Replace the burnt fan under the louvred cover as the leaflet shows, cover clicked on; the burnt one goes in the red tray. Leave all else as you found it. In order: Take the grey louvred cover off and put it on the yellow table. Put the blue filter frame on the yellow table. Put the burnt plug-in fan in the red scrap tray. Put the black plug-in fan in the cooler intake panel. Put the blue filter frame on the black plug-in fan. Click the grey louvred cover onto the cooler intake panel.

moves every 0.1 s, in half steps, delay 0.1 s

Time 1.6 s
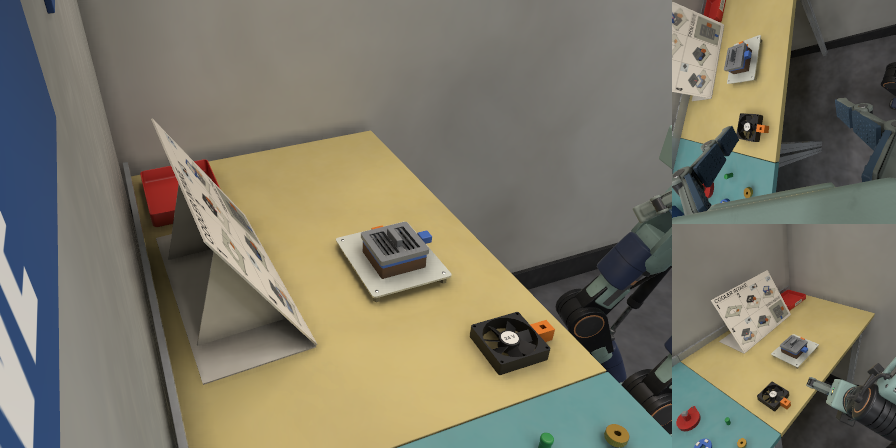C535 R623636448438573529570535563138e679516481

hold
B501499500
B503496500
B507491500
B510486499
B513482499
B516479499
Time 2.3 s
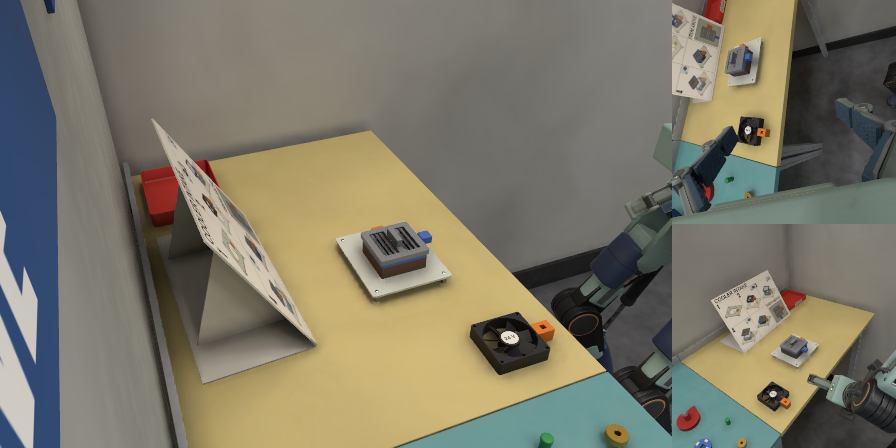C535 R619636452438573529570535562138e674516486

B520476499
B522472499
B523470499
B525467498
B527465498
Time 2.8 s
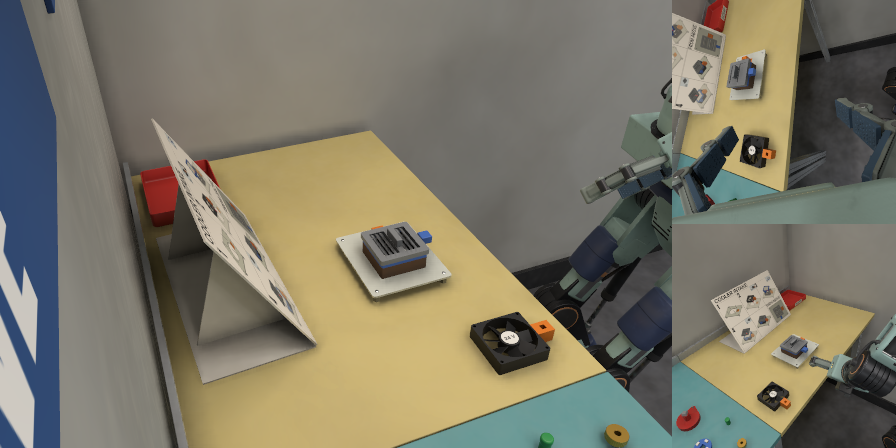C535 R605636464438573529570535562138e659516499

B528464498
B529463499
B529463499
B529462498
B528463498
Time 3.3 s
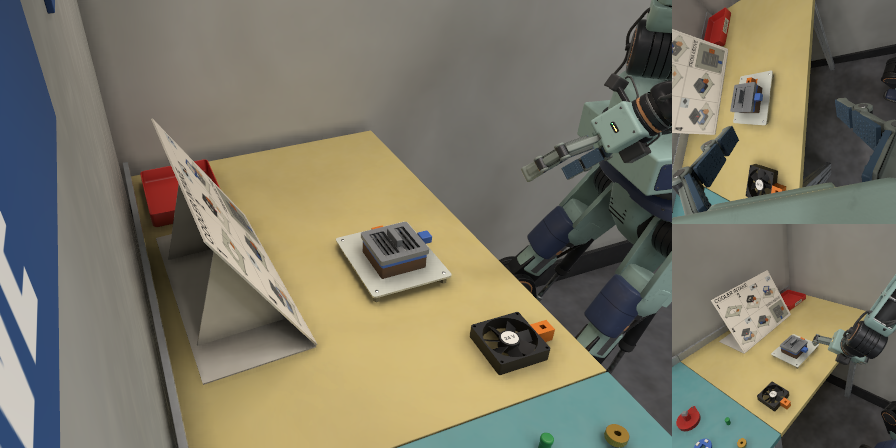C535 R585636482438573529570535562138e639516516

B527465498
B526467499
B524469499
B522471499
B520474498
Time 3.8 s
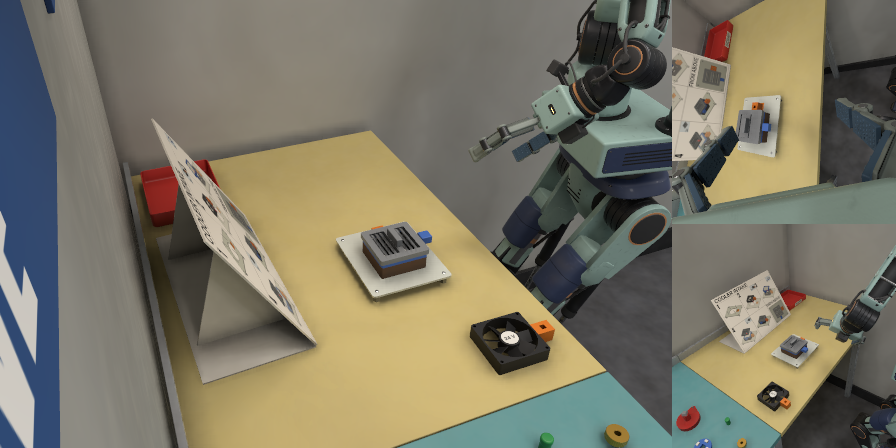C535 R567636498438573530571535561138e622516532

B517477499
B515481499
B512485499
B508489499
B505493500
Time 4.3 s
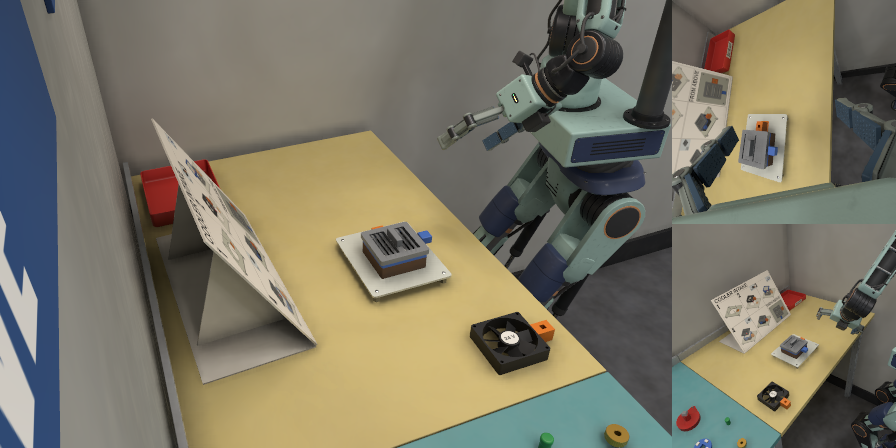C535 R557636508439573530571535561138e613516540

hold
hold
hold
hold
hold
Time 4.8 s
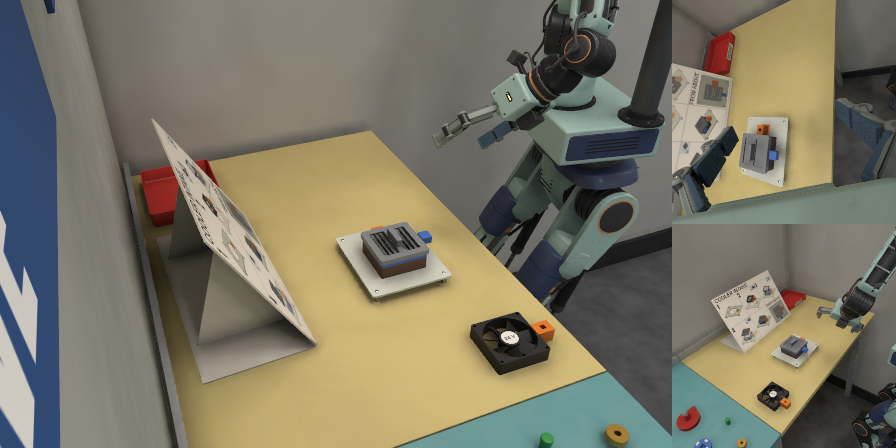C535 R556636508438573530571535561138e613516541

R495502494502494499460
R488504488504486500460
R480508481506480499460
R476510476508474498460
R473510471511468499460
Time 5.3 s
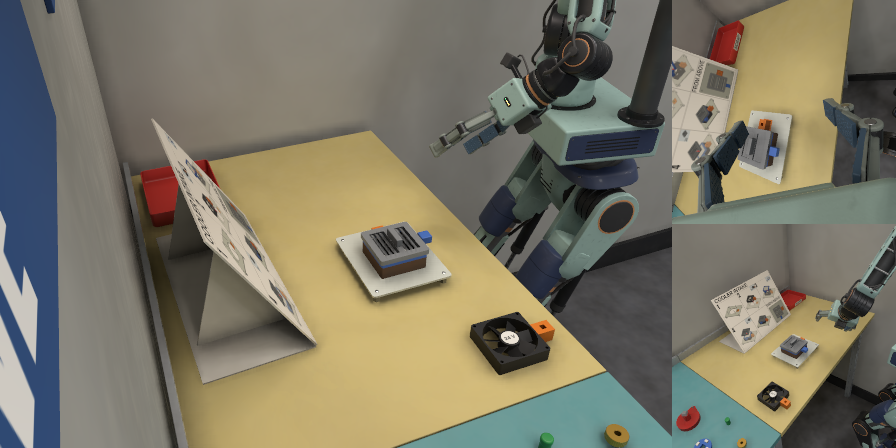C535 R552638504435572524561531572099e611517539

R471510471511466499469
R470512470508466498500
R470512470508466498500
R472512469511466499500
R472512469511466499500
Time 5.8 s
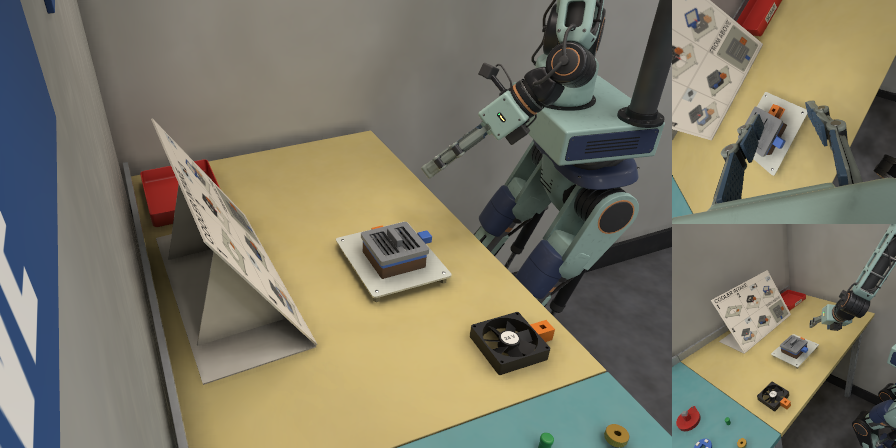C535 R544641496430571510535522591068e608518536

R472512469508466498500
R470510470508468498500
R470510470509468500500
R472512469509466500500
R472512469510466498500
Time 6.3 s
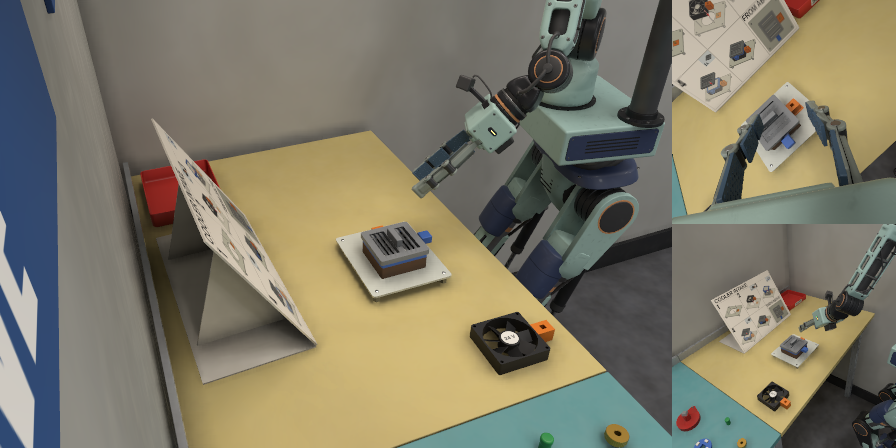C535 R536645487430571494505513599068e605520534

R470510470510466498500
R470510468508466498500
R472512469509466500500
R476512472509468500500
R477508475508472498500
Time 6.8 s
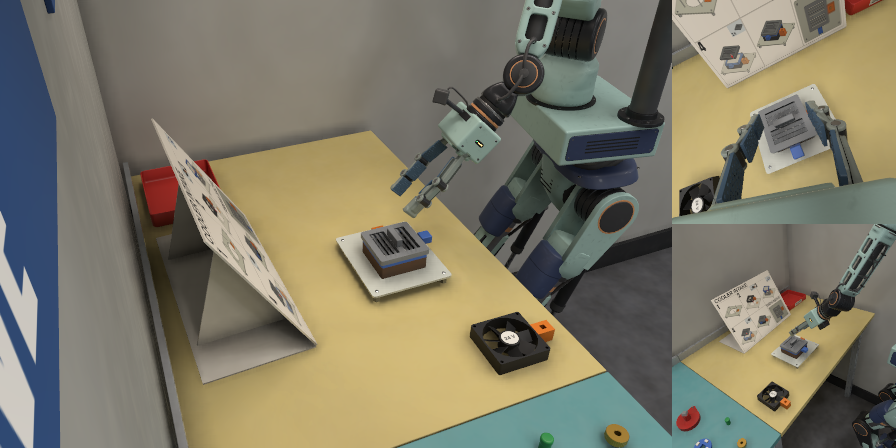C535 R529648479435573480474503596068e599522532

R483506482506480499500
R488504488503488501500
R495502494500492500500
hold
R500498500500500500500
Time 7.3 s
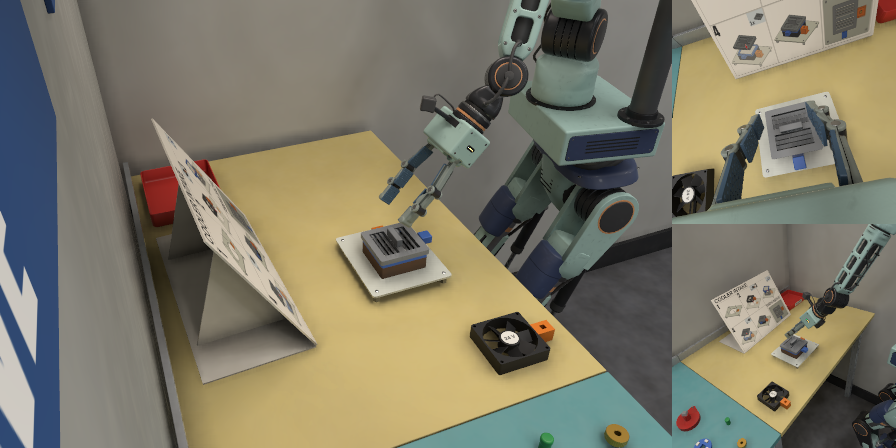C535 R526649476438574475462500593068e597523532

hold
R500500500
R500504500
R500516500
R498532501
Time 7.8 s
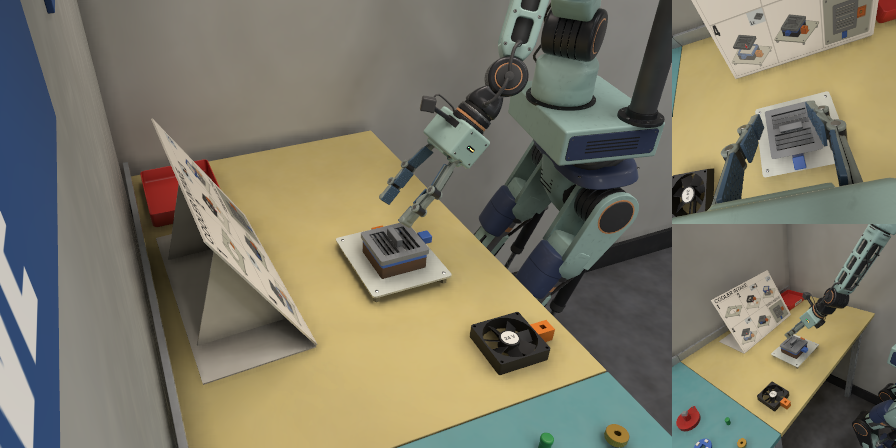C535 R526650476438574475463500593068e596523531

R499546503
R499554503
R501546502
R500530500
R500512500
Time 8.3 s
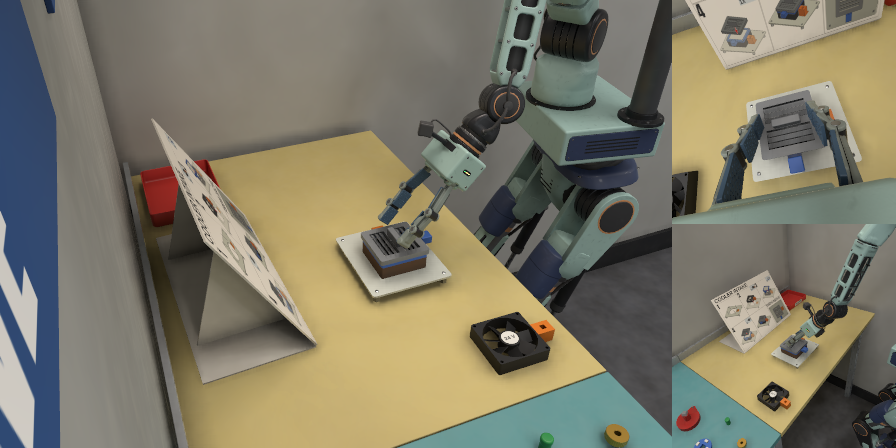C535 R526663476438574475463500593068e588530525

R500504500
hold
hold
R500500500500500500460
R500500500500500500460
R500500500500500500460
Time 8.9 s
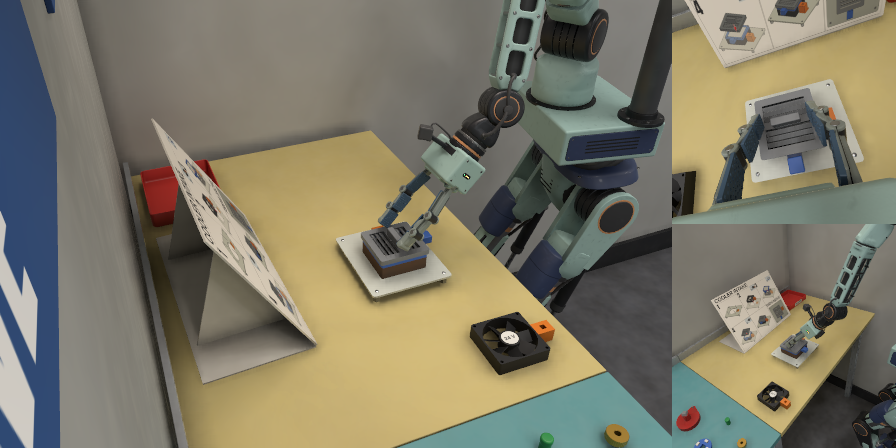C535 R526663476438574475463500593058e587530525

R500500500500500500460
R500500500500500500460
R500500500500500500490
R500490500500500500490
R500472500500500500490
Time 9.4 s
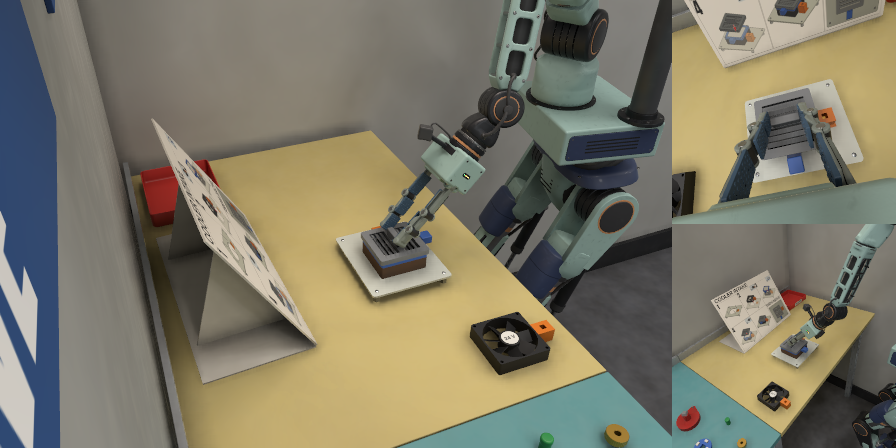C535 R525661476438574475463500593043e588530525

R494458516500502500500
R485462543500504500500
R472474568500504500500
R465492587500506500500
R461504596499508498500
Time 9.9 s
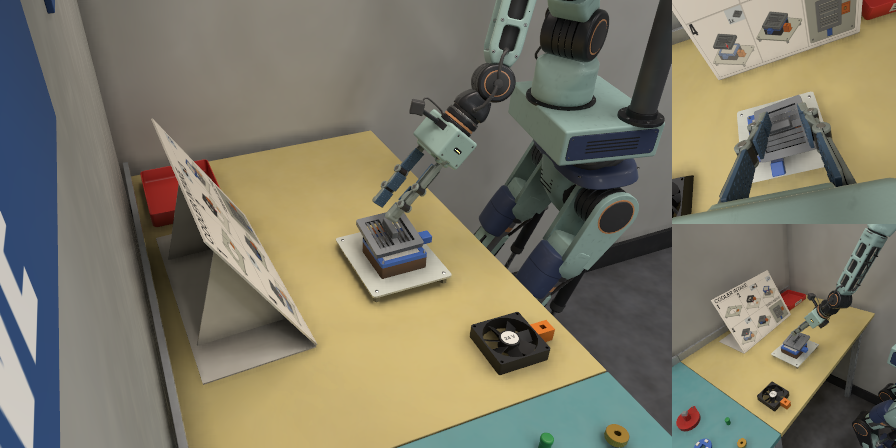C535 R520654490437574477466500594035e590524536

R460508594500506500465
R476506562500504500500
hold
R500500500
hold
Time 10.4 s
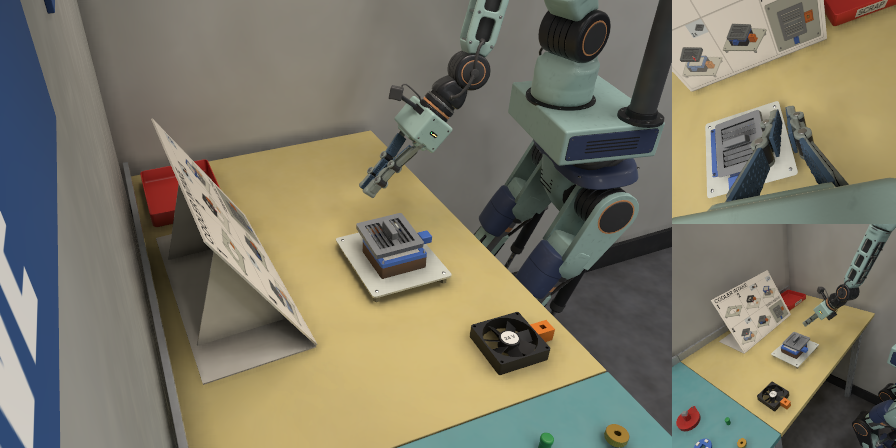C535 R514655503437575479469501595000e586523543

R500500500500500500540
R505498491500498500540
R510496478503498501540
R516494459505498502540
R524492442505496502540
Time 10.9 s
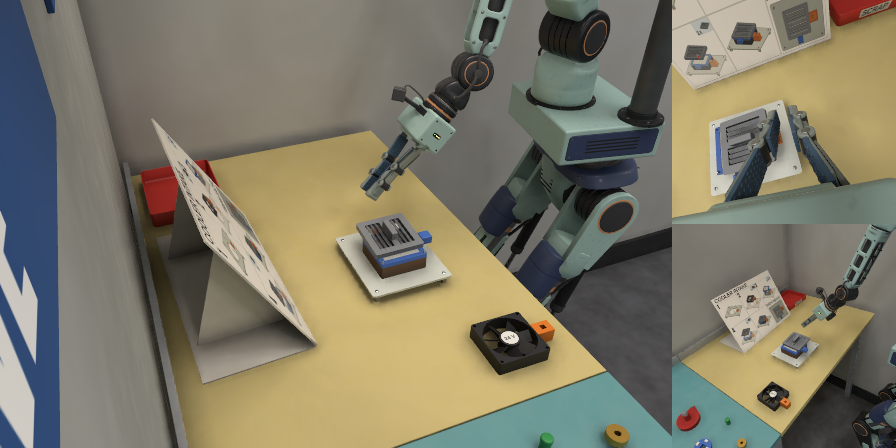C535 R516655498437575479468499595030e588523540

R529492429508494503538
R531494424508492503500
R527512435507494501500
R515536462505496502500
R506542484
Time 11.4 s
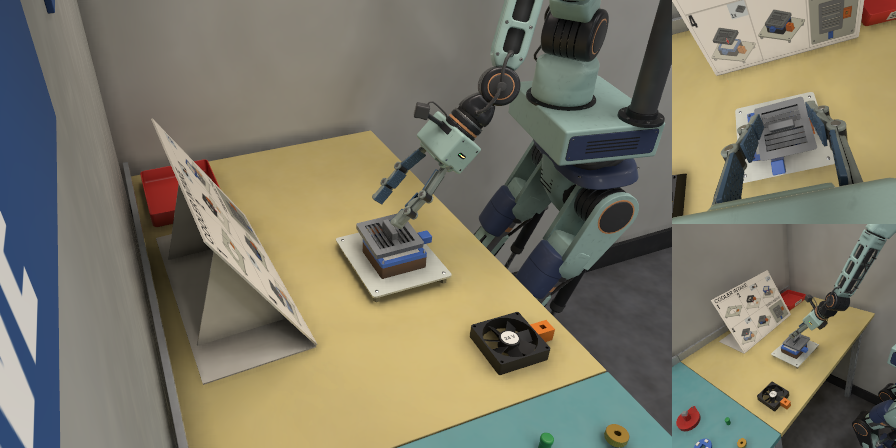C535 R524657482436574481463492592068e592527528

R502534495
R502518499
R500506500
hold
hold
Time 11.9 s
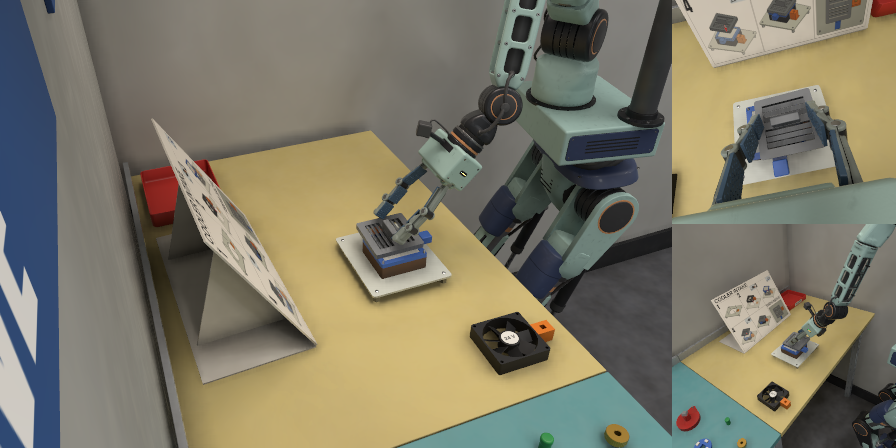C535 R524662481436574480462492592068e589530525

R500500500500500500460
R500500500500500500460
R500500500500500500460
R500500500500500500460
R500500500500500500460
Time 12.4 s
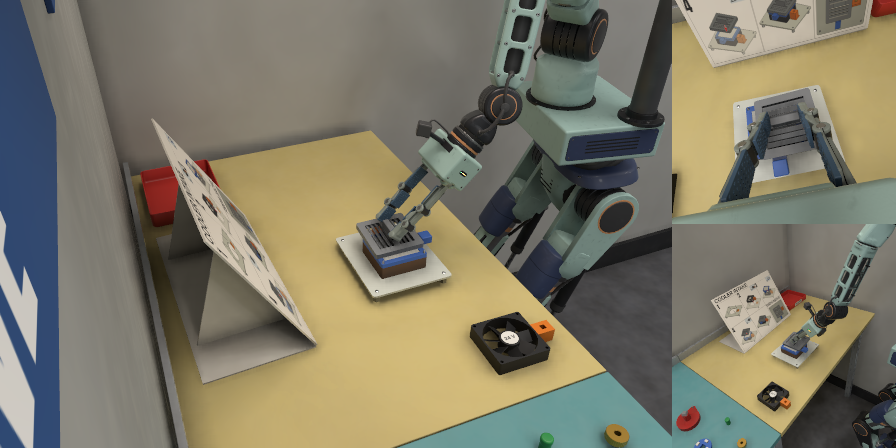C535 R524662481436574480462492592043e589530525

R500500500500500500490
R500500500500500500490
R500490500500500500490
R500474500
R494462516498502501500
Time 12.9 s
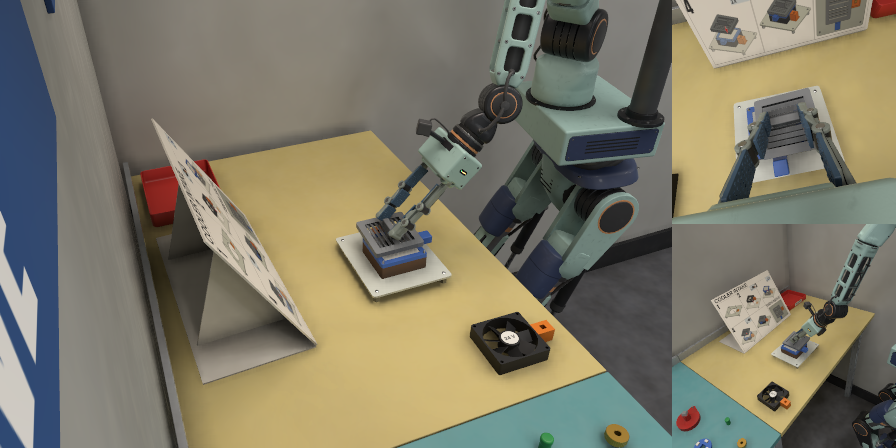C535 R524658481436574480462492592043e590528527

R485460538497504499500
R473474561496504497500
R467494580495506498500
R464506588496508500500
R463510590496508500500
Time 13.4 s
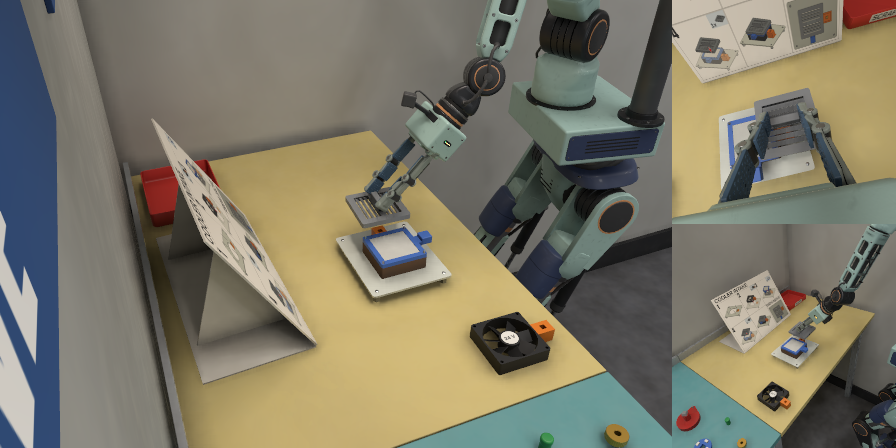C535 R516654498436574481467496594043e589523539

R464512592495508498500
R464516589495506498500
R469536576497506499500e439520548
R478564557497504499500e410544549
R484576532e405558542
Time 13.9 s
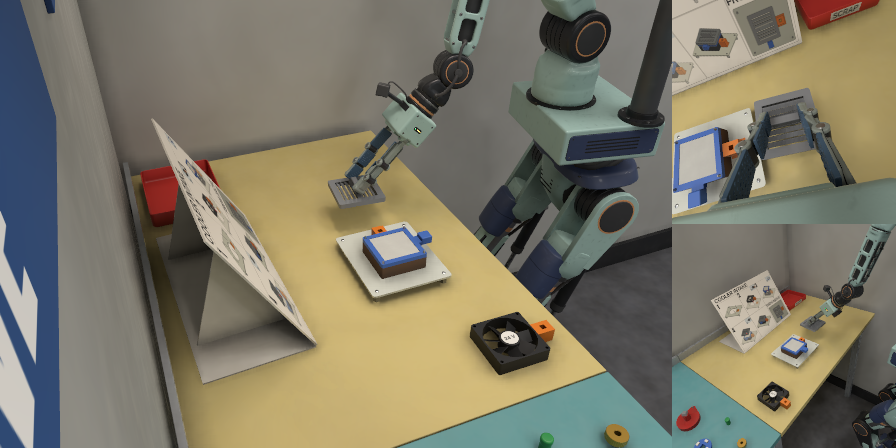C535 R507666521436574482473500596043e573528552

R494572511498502501500e420560522
R501554502
R502534499500500500500
R500518500
hold
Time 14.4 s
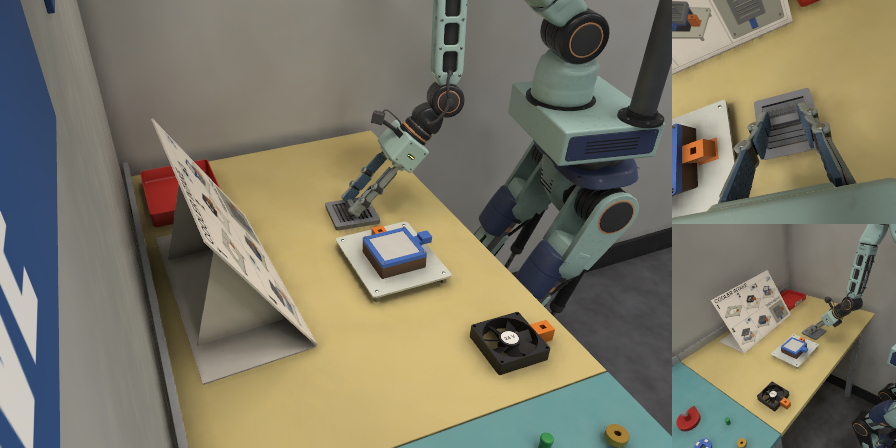C535 R506676522435574482473500596043e559539554

hold
R502502499499500498517
R500500500
hold
R500496500
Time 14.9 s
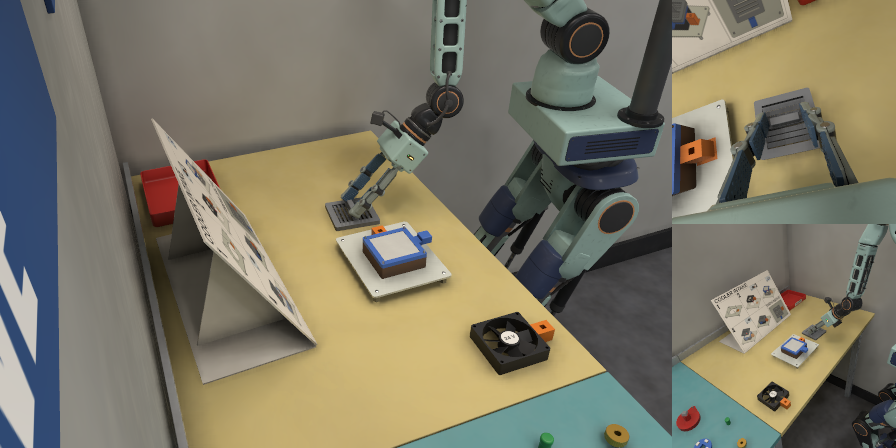C535 R506676522436574482473501596060e559539555

R502480499
R502460499
R507436492
R516424482500498500500
R536438459501496502500
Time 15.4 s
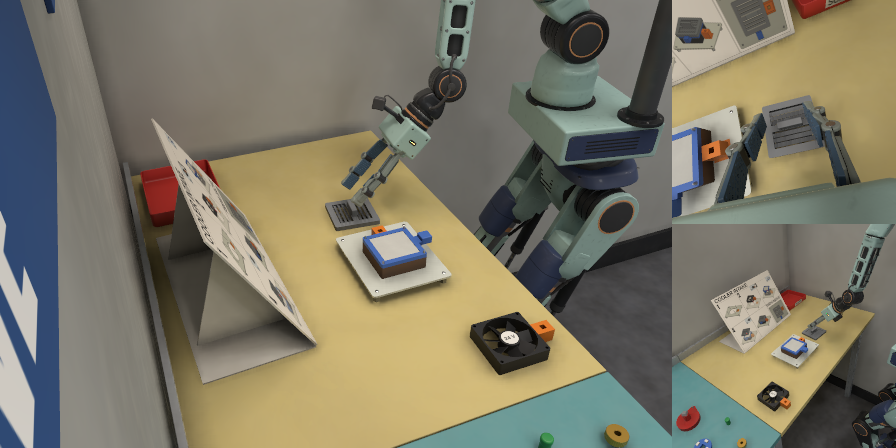C535 R508663520436574481472501596060e572528556

R553462438501496502500
R562484425501494502500
R565494421500494500500
R567498420500494500500
R567498420500494500500
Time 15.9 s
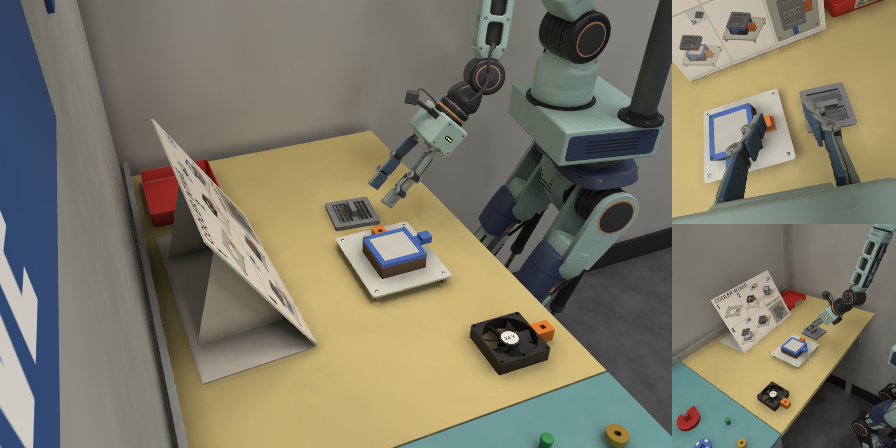C535 R525658500436574478468500595060e583524545

R567498422500494500500
R563504427500494500500
R548526442
R529548462498496501500
R513548481
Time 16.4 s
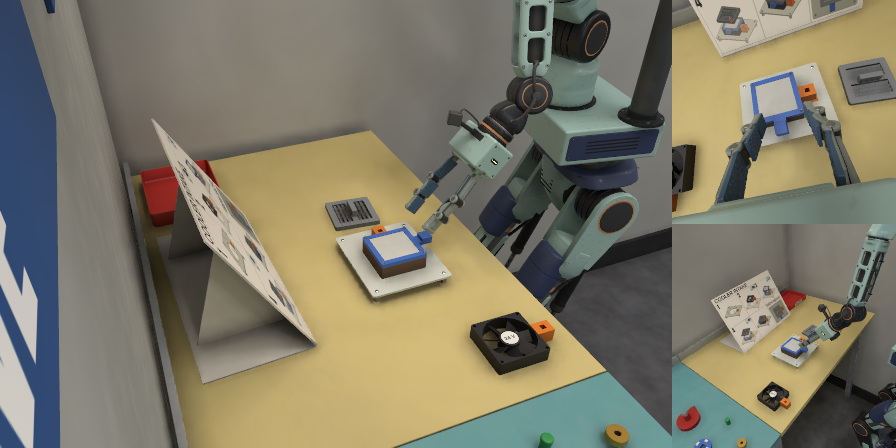C535 R540665483437573475463500593060e582529532

R504534494
R501516502500500500500
hold
R500500500
hold
R500500500500500500460
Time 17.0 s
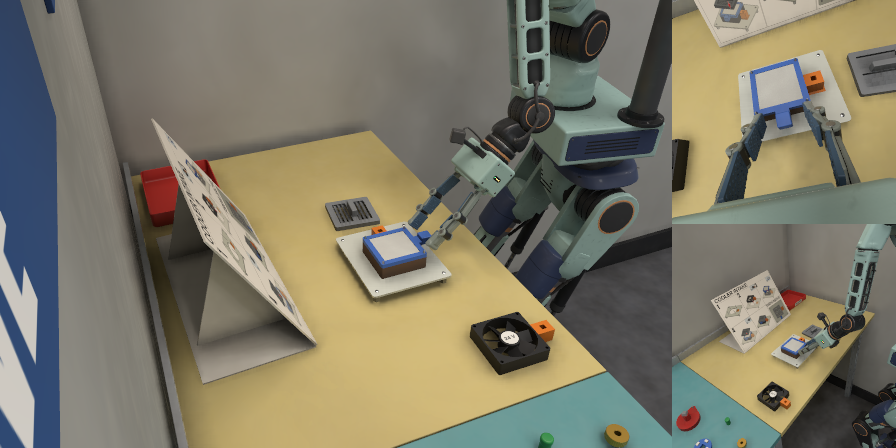C535 R540668482437573475463500593060e579533528

R500500500500500500460
R500500500500500500460
R500500500500500500460
R500500500500500500460
hold
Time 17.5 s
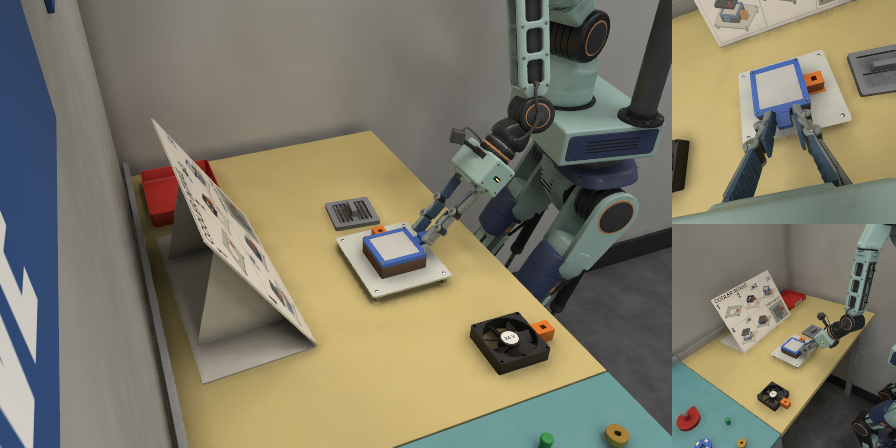C535 R540668482437573475463500593021e579533528

hold
hold
R500498500
R500482500
R500464496500498500500
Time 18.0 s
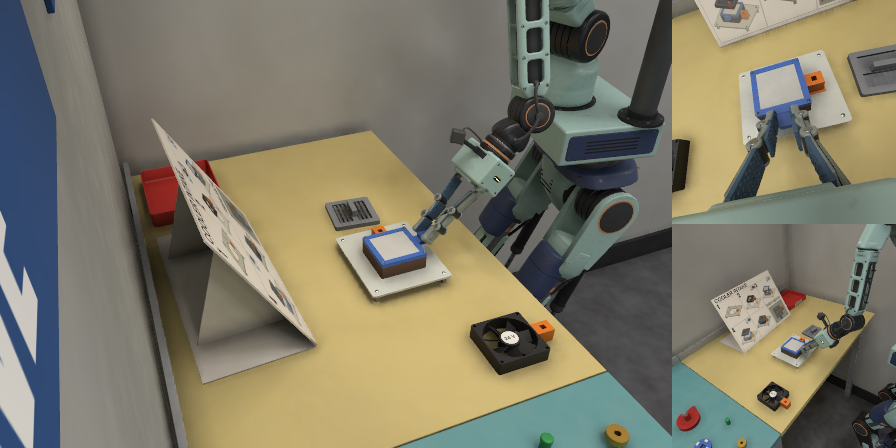C535 R540666482437573475463500593021e580532529

R494452478500492500500
R484454452500484500500
R474474426500474500500
R467494405500466500500
R465504397500462500500
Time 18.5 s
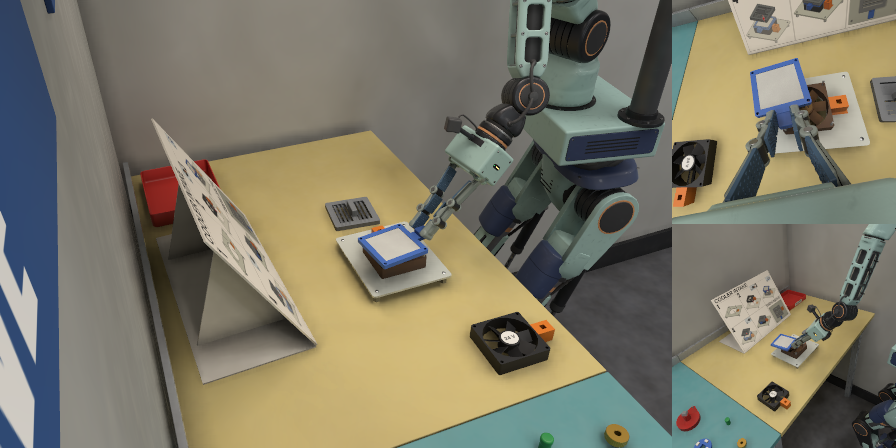C535 R535658467443574464447500585021e583529533

R464506395498462501500
R465506397498462501500
R466512399498462501500
R472536412497468499500
R479564431497474499500
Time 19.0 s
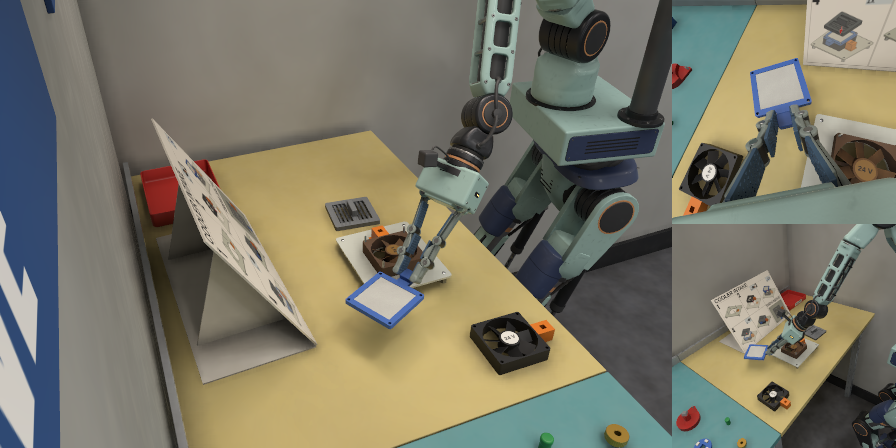C535 R527662440458574447421500562021e571540527

R486578460498484501500e424580489
R496576486e437574496
R500558500
R500536500
R502518499
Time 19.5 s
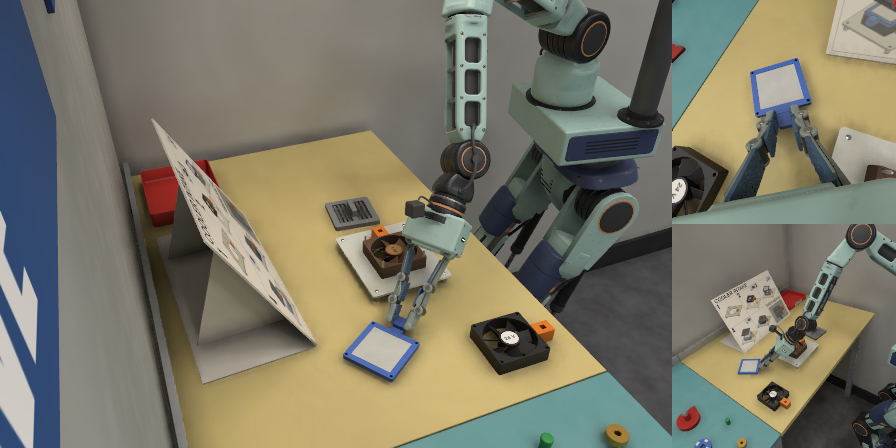C535 R525679434462573444417500556021e558556525

hold
hold
R502502504502500499540
R502500504502500499540
R500500500500500500540
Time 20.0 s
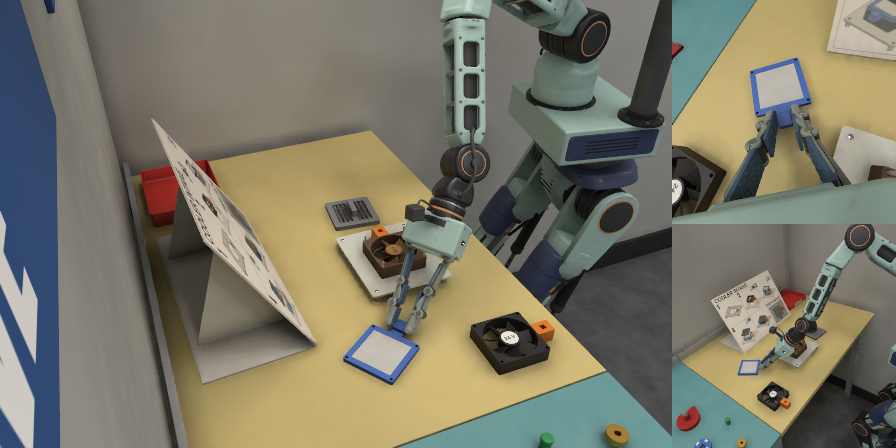C535 R525679435462573444417500556032e558556525

R500496500500500500540
R500480500500500500540
R501460502500500500540
R499436512500504500540
R499424527500510500540
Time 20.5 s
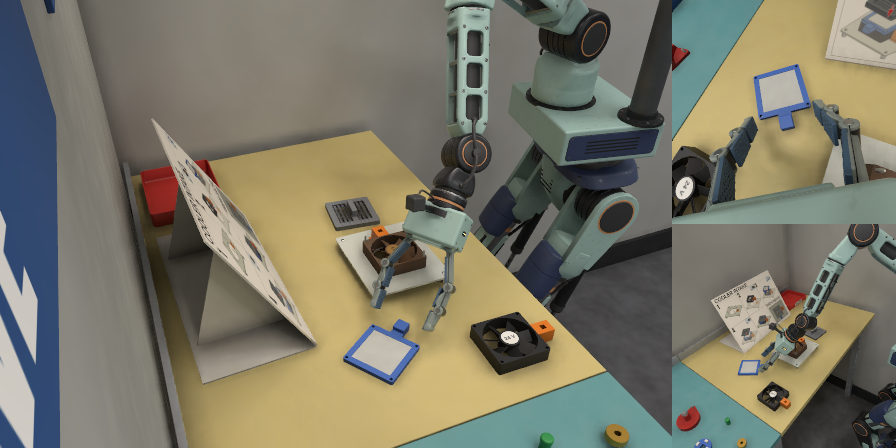C535 R525671436461573444418500557102e562549527

R499438554499522503536
R495464580497532504500
R492488592497534504500
R491498595497536504500
R493500594498538505500
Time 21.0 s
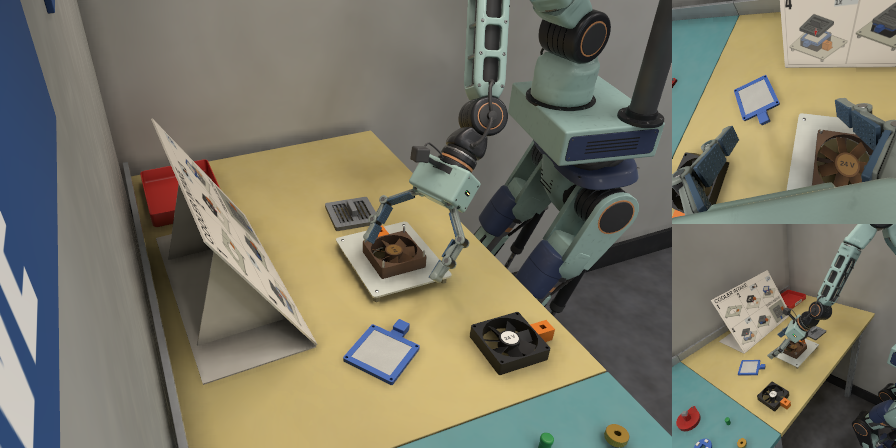C535 R523661456446571454436500577138e569537534

R494502596498538505500
R493510594499536503500
R491522586499534503500
R496550557499522503500
R499570522501510502500
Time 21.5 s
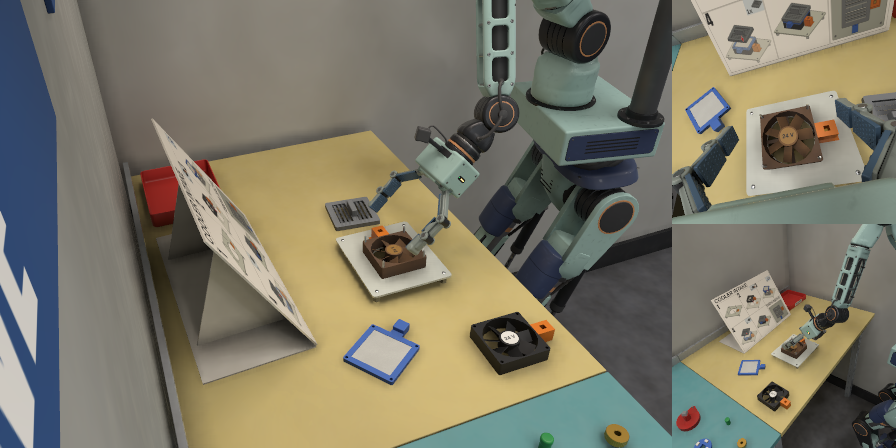C535 R522666478432568471461501592138e568538534

R498562505
R500540500
R501518502
hold
hold
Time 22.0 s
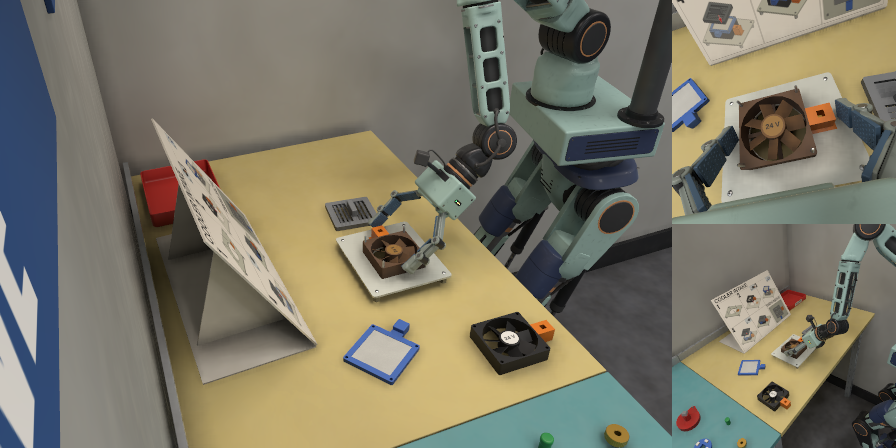C535 R521676479432568473463500593138e562547530

hold
R500500500500500500460
R500500500500500500460
R502500499500500500460
R500500500500500500460
R502500499500500500490
R502500499500500500490
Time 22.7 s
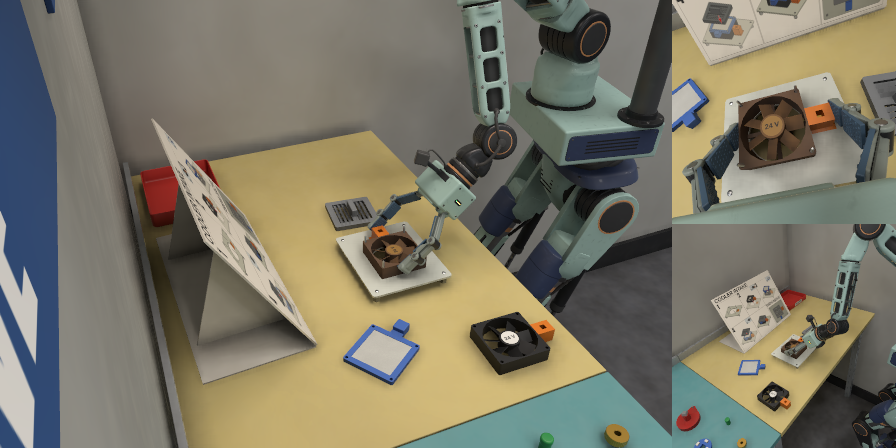C535 R521676479432568473463500593123e562547530

R500492500500500500490
R500474500
R500456500
R501448502
R493446510
